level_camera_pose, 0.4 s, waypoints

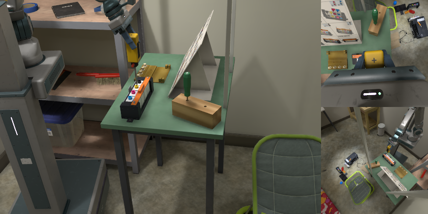R -132 549 1301, 46 88 -10, -21 0 -98, 42. Base. Camera 856, -3 54 84, 100 6 0
R467637575546588490479500402042 B500500500

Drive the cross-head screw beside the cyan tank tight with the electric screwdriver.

R463644561546588490479500402032
